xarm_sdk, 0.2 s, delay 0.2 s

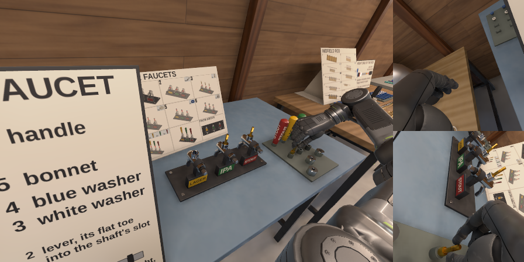R 189 -714 71, 19 -2 -98, 54 84 8, 4, tips 15 33 125, 16 60 126, 7 43 70, -10 40 62, -21 40 56. L 339 268 237, 0 0 -100, -100 0 0, 96, tips 15 12 123, 21 -106 124, 4 -106 125, -13 -107 122, -28 -104 102. Base. Head -45 29. Camera 126 -66 442, 55 -61 -57, -70 -71 10
right.set_servo_cartesian([189.2, -713.9, 71.1, 175.3, 9.7, 146.7])
right.set_gripper_position(35)
right.move_thumb(14.7, 32.9, 124.7)
right.move_index(15.6, 60.3, 125.7)
right.move_middle(6.7, 43.5, 70.5)
right.move_ring(-9.8, 40.2, 62.2)
right.move_little(-21.2, 39.5, 56.4)
left.set_servo_cartesian([339.3, 267.9, 237.4, -179.8, -0.1, -89.9])
left.set_gripper_position(850)
left.move_thumb(15.1, 12.0, 123.1)
left.move_index(21.1, -105.7, 124.2)
left.move_middle(4.0, -106.2, 125.3)
left.move_ring(-12.5, -106.9, 121.5)
left.move_little(-28.1, -104.4, 102.2)
base.move(0.0, 0.0, 0.0)
head.move(-44.6, 28.9)

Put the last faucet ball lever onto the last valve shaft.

right.set_servo_cartesian([190.6, -715.6, 71.9, 175.3, 9.7, 146.7])
right.set_gripper_position(0)
right.move_thumb(14.8, 38.7, 124.6)
right.move_index(15.8, 54.8, 125.7)
right.move_middle(5.7, 43.1, 74.1)
right.move_ring(-9.8, 40.2, 65.0)
right.move_little(-21.5, 39.4, 59.8)
left.set_servo_cartesian([339.2, 267.7, 237.4, -179.8, -0.1, -89.9])
base.move(0.1, -0.1, 0.0)
head.move(-44.5, 28.9)
